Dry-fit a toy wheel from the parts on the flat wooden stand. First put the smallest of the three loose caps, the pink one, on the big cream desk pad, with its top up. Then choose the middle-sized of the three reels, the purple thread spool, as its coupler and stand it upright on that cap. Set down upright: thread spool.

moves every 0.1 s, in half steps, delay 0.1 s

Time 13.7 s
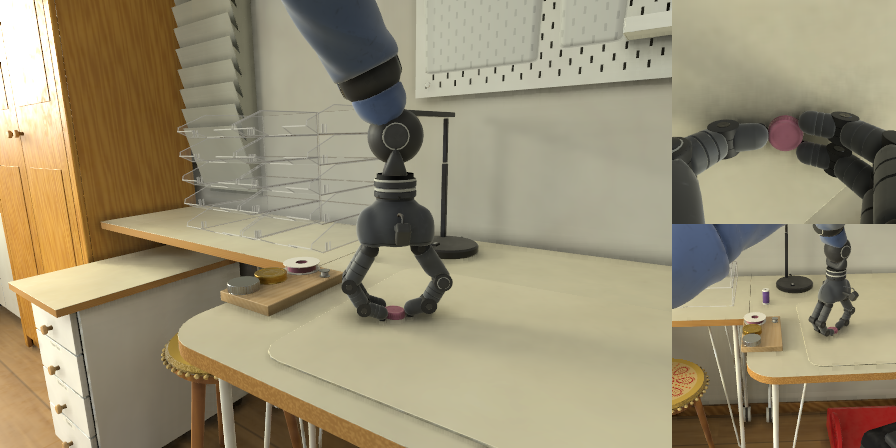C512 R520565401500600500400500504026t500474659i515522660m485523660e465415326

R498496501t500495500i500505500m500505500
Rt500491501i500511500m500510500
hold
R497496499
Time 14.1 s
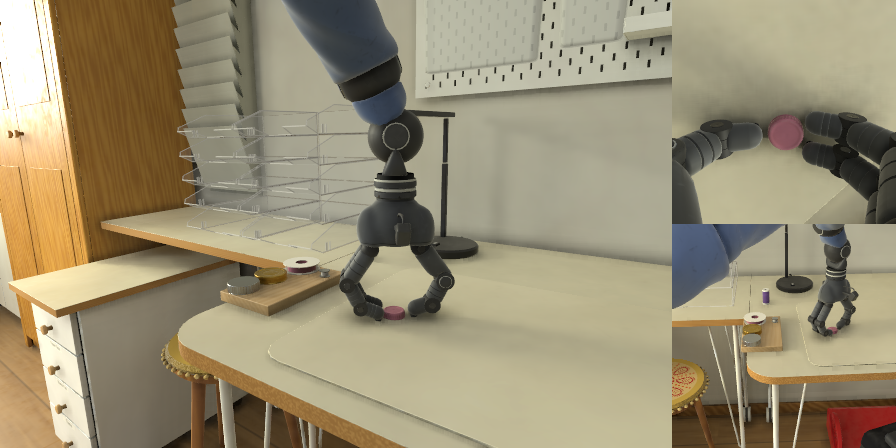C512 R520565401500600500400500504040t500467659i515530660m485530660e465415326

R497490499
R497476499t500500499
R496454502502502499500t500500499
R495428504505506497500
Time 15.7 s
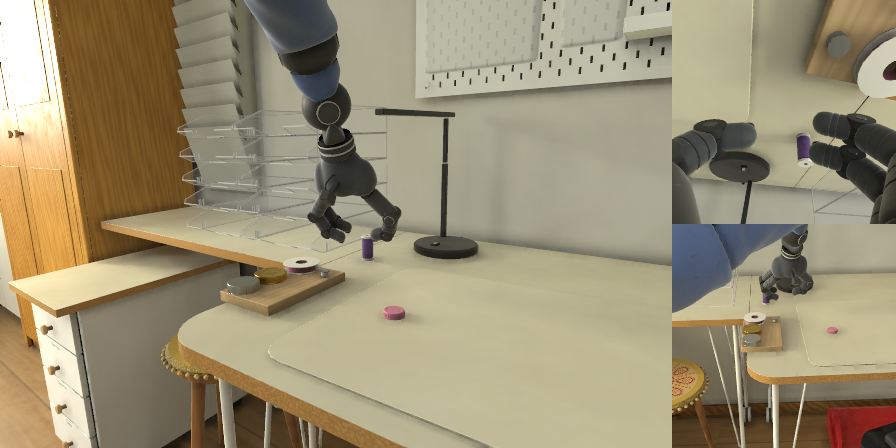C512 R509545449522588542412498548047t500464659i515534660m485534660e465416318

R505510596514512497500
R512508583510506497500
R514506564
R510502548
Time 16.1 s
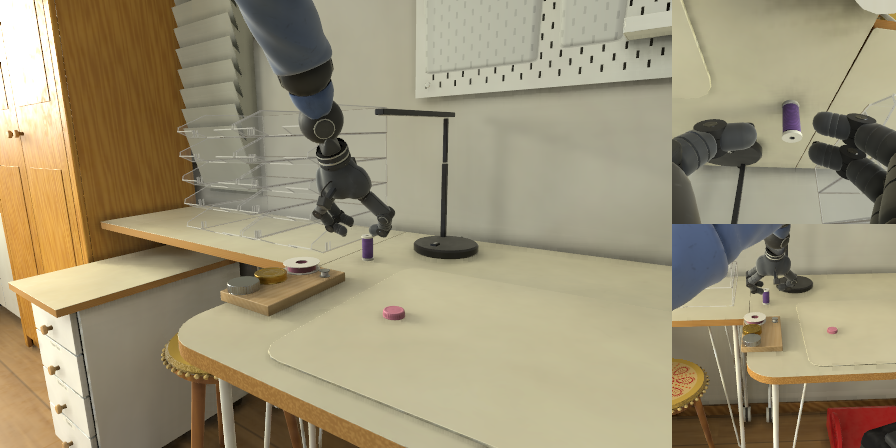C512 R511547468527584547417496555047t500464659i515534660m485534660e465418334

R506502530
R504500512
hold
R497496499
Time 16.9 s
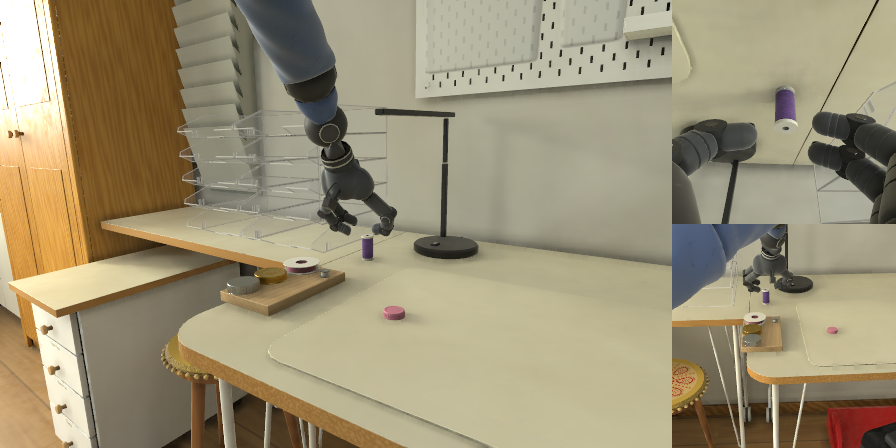C512 R513549474527584548416496555044t500466659i515533660m485532660e465420341

R509536522t500506500i500495500m500495500
R511534522t500501500i500499500m500499500e500524545
R506528517t500502499i500499499m500498499e495512545
R504514512t500502500i500497500m500498500e494502537
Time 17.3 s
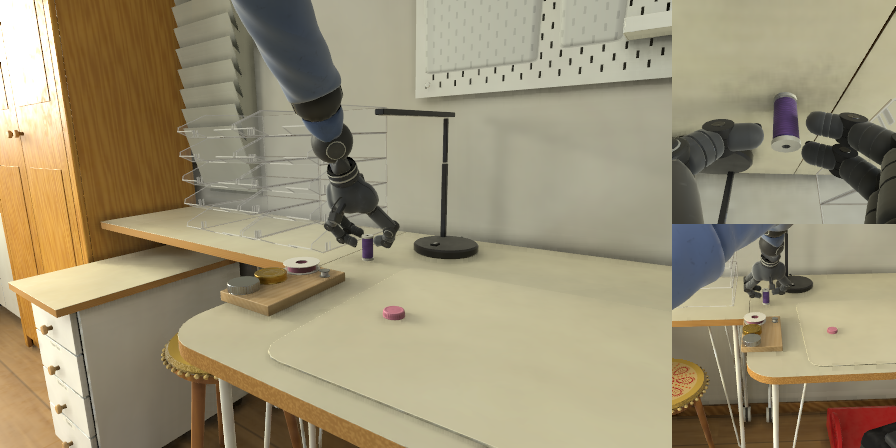C512 R515557479527584548416496555035t500470659i515528660m485528660e465424348

R500504504t500501499i500498499m500498499
Rt500502499i500497499m500497499
Rt500499500i500500501m500500501
Rt500501500i500499500m500499500
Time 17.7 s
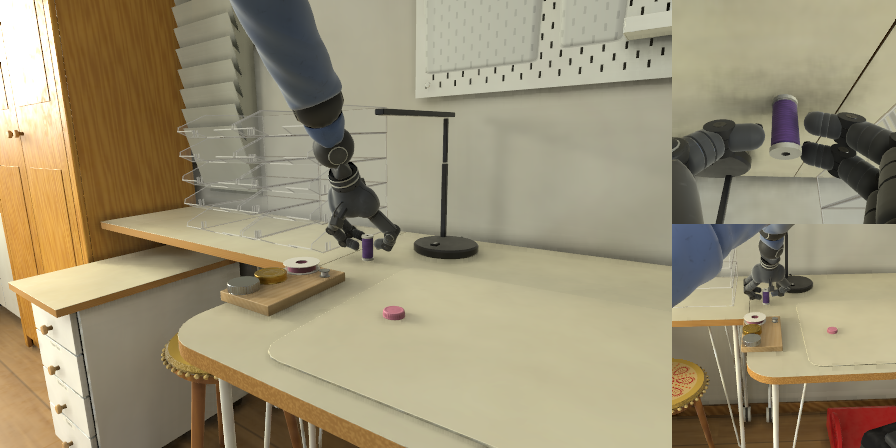C512 R515558480527584548416496555031t500472658i515526659m485525659e464423352

Rt500504501i500496501m500496501
Ri500495500m500495500
Rt500504500i500495500m500495500
Rt500504500i500495500m500495500
Ri500495500m500495500
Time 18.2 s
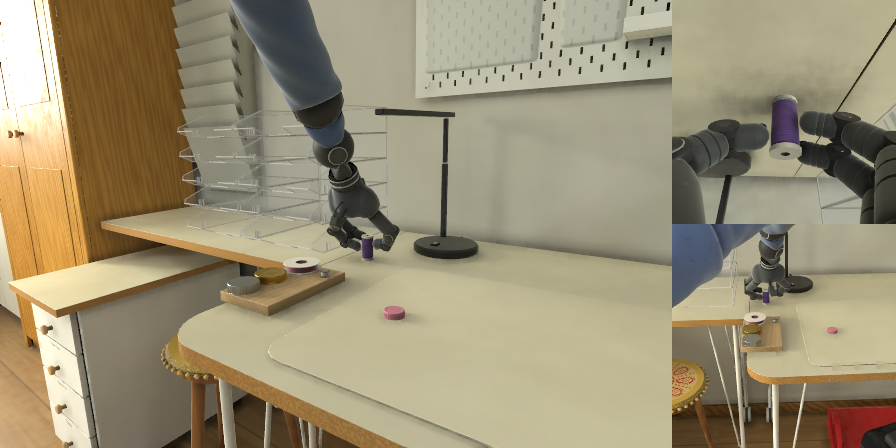C512 R515559480527584548416496555024t500476658i515522660m485521660e464423352

Rt500503500i500495500m500495500
Rt500499500i500499500m500499500
Rt500501499i500499499m500499499
Rt500503498i500497498m500498498
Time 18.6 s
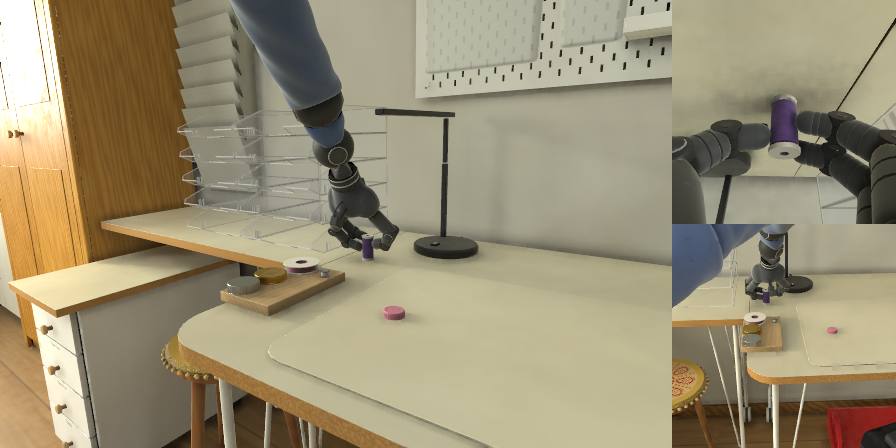C512 R515558480527584548416496555020t500476659i515519661m485518661e464423352

Rt500504498i500497498m500497498
Rt500505498i500495498m500496498
hold
hold
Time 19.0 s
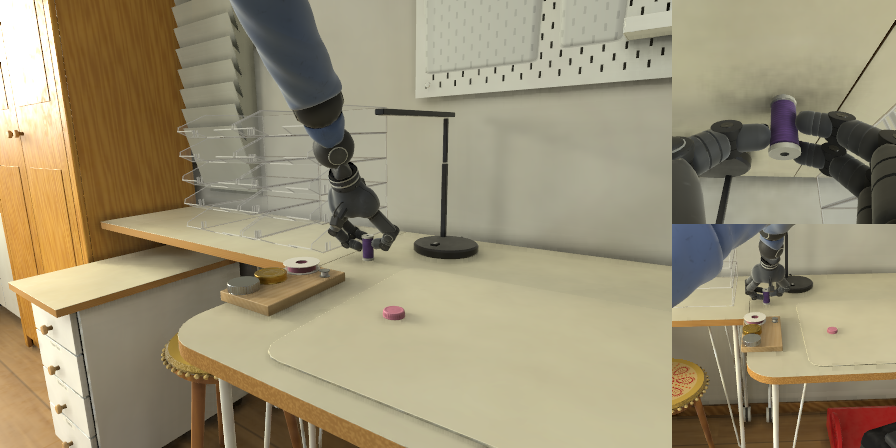C512 R515559480527584548416496555018t500478658i515519660m485518660e464423352

R496482495
R493466490
R491450473
R491446451
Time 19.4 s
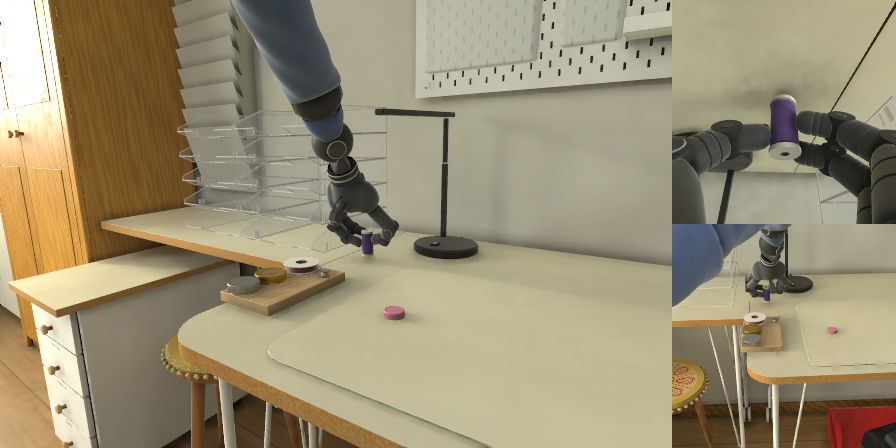C512 R515554478527583548416496555018t500478658i515519660m485518660e464421350

R497458426
R503478407
R506492399499500503500
R507496396
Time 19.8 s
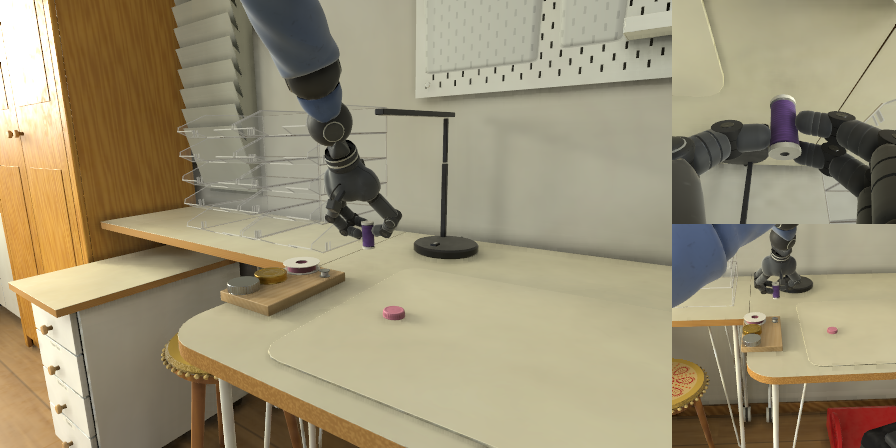C512 R515548462527583548416496555018t500478658i515519660m485518660e464416335

R506494399
R508494398
R507496396
R507498396499498503500
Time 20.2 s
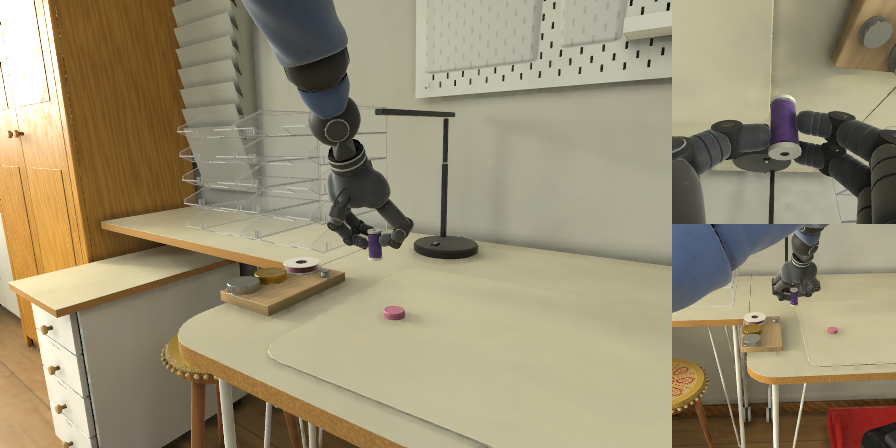C512 R517547441526584548416495555018t500478658i515519660m485518660e464416313

R508496398
R508496398
R506496403
R506498408
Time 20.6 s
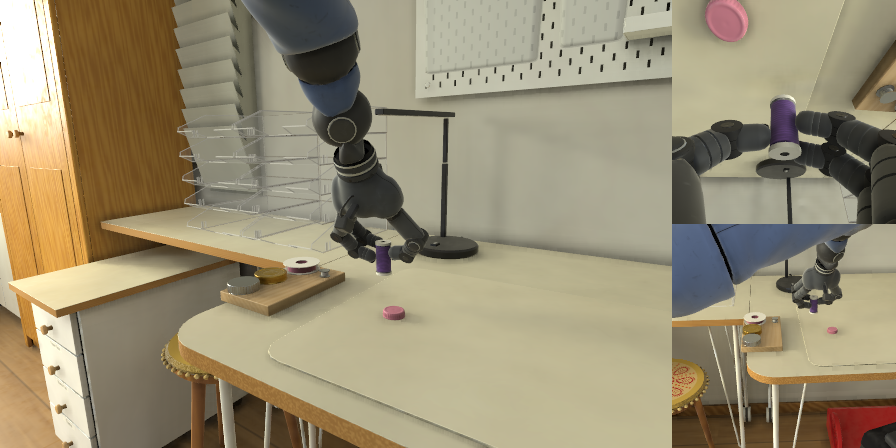C512 R519547419525584548416494554018t500478658i515519660m485518660e462420291

R506502421e484546417
R503510438e488542439
R501516462498502501500
R500518482
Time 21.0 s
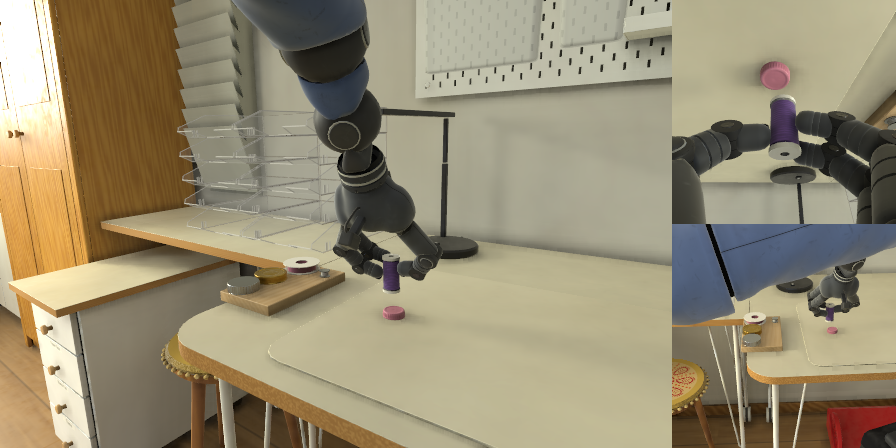C512 R520549404525584549416494554018t500478658i515519660m485518660e458429272

R499510494
R498502496
hold
hold
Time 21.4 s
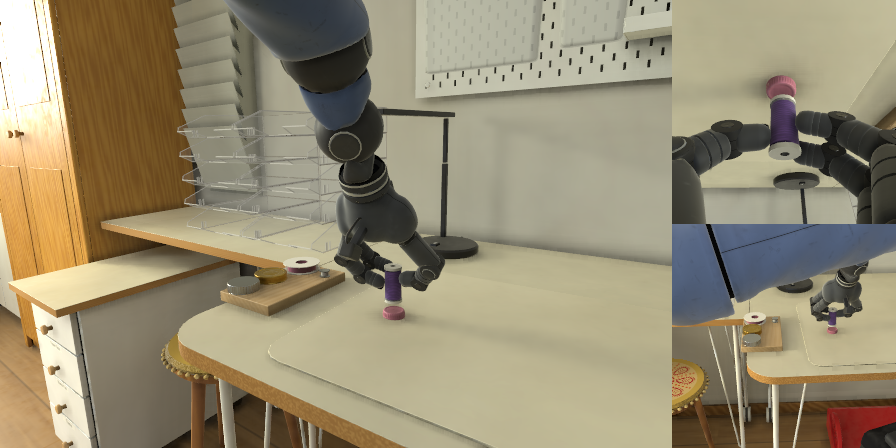C512 R520552402525584548416494555018t500478658i515519660m485518660e458431271

hold
R498496501
hold
R499494503
Ri500494497m500496499
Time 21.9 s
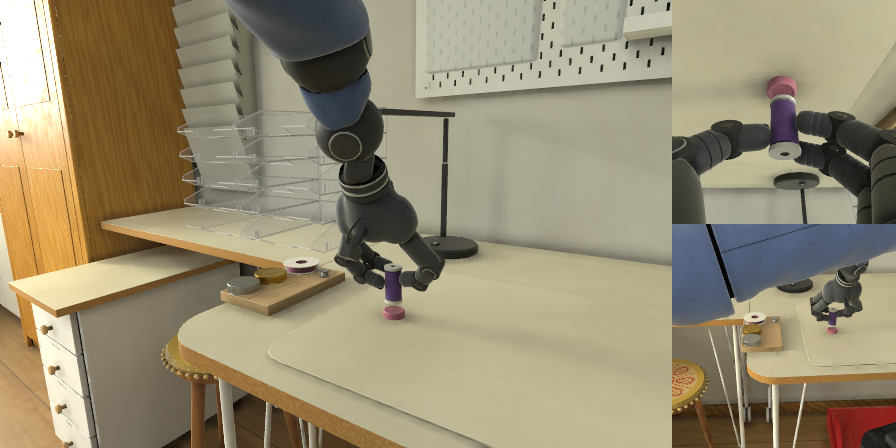C512 R520552402525584548416494554018t500478658i515519660m485518660e458431271

hold
hold
R496504497
R496512495
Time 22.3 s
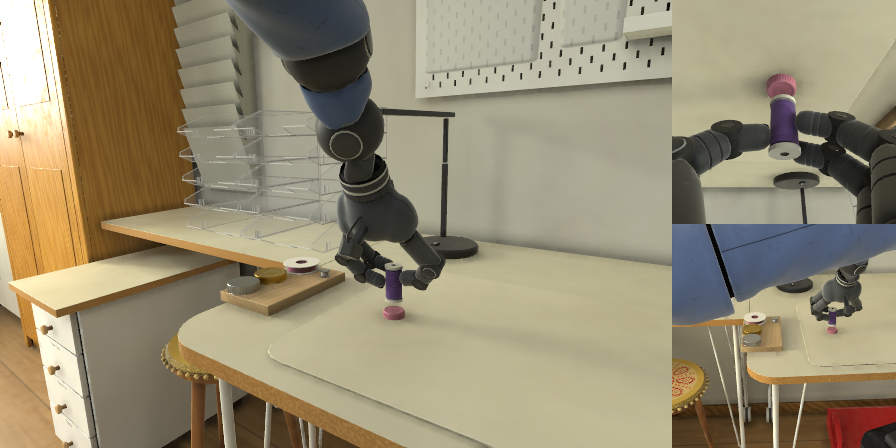C512 R521552403525584548416494554018t500478658i515519660m485517660e458430272

R496514495
R499510498
R497506499
R497504499
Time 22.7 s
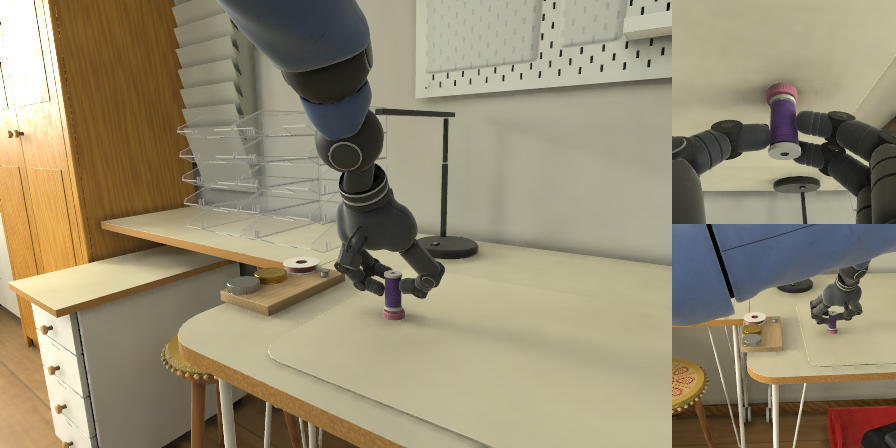C512 R520555402525584548416494554018t500478658i515519660m485517660e458431272

hold
R497502499
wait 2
R497500499
R497498499t500503499i500496498m500498499
Rt500501500i500498500m500499500
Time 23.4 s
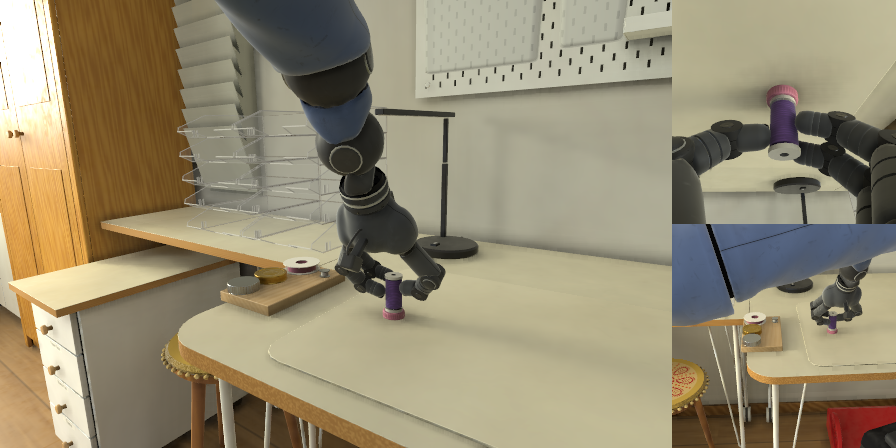C512 R521555402525584548416494554018t500477658i515519660m485517660e458431272

R497496499t500499500i500501500m500501500
Rt500498500i500502500m500502500
Rt500497500i500504500m500503500
Rt500495501i500505500m500504500
R496494500t500488501i500513500m500514500
R494488496t500490502i500512500m500514500
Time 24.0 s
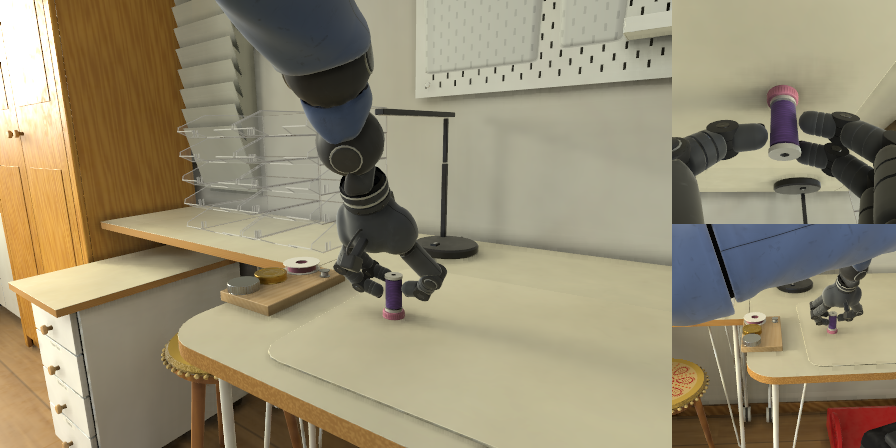C512 R521555402525584548416494554026t500473658i515523660m485521660e458431272

R490478489t500501500i500502500m500503500
R486462480t500497500i500505500m500506500
R480446472t500495506i500512513m500512513
R475432468t500482516i500520517m500520517e475560427
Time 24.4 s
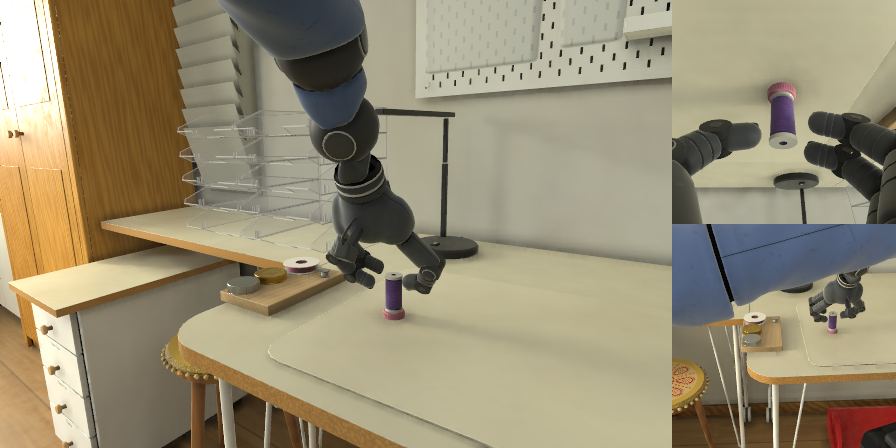C512 R519550399525584548416494555042t500467659i515531661m485531661e456432267

R476426469t500475516i500526515m500526515e476586429
R478432473t500472511i500526507m500526507e481578447
R483440479t500472504i500525502m500526502e485550465
R487454486t500471500i500527500m500528500
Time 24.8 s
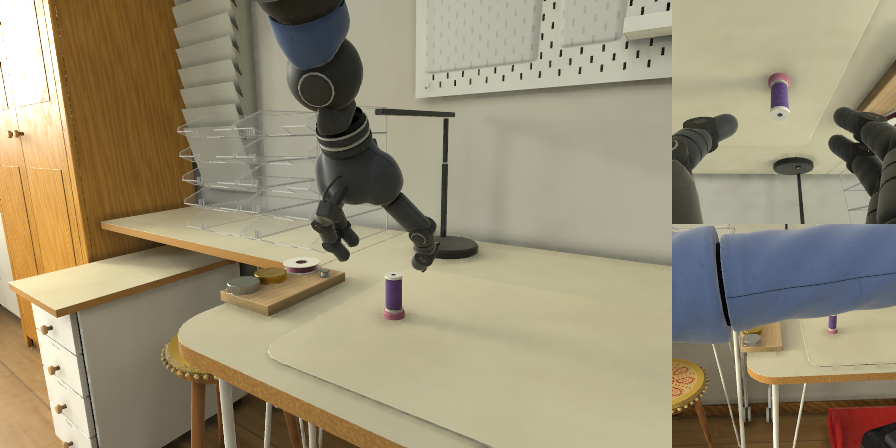C512 R514536393526584549416494554101t500438678i515562678m485562678e451448253

R489468492t500475499i500523500m500523500
R494482496
R496492497i500508500m500507500
Rt500497500
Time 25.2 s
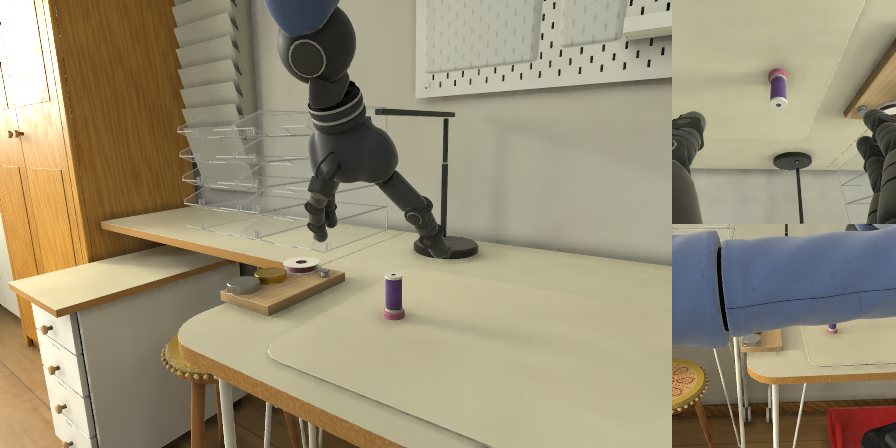C512 R513531392526584548416494555152t500409677i515589678m485589678e450452250

R497496499i500501500
hold
hold
Rt500501500
R496494497
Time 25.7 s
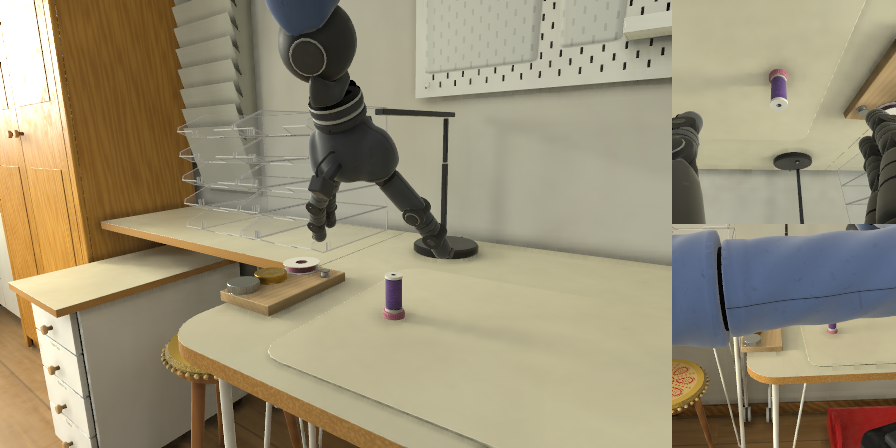C512 R513531391525584548416494555152t500407677i515590678m485591678e450452250

hold
R497496499
hold
hold
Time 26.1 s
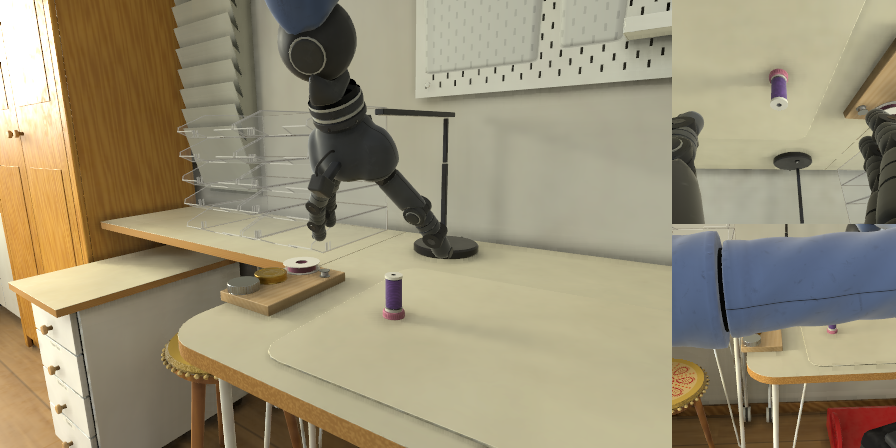C512 R513531391525584548416494555152t500408677i515591678m485591678e449452250

hold
hold
hold
hold
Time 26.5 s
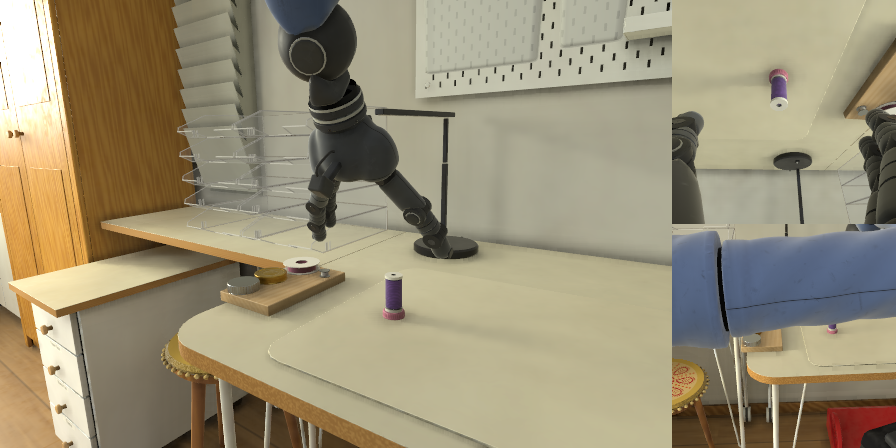C512 R513531391525584548416494555152t500408677i515591678m485591678e450452250

hold
hold
hold
hold
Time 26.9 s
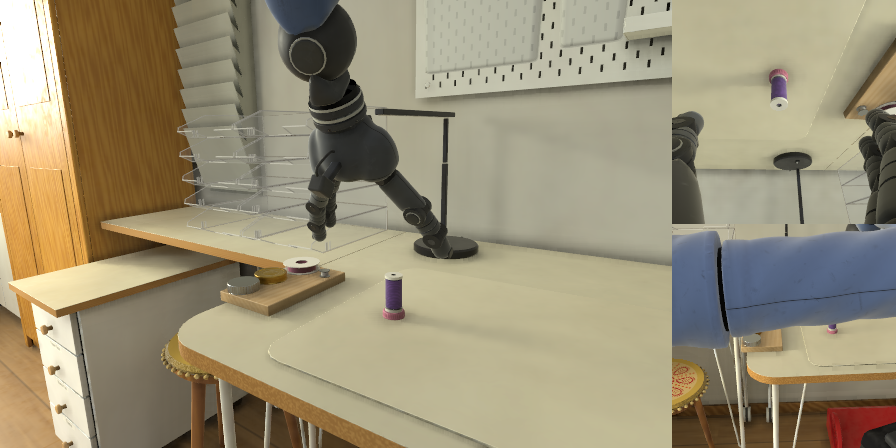C512 R513531391525584548416494555152t500408677i515591678m485591678e450452250

done
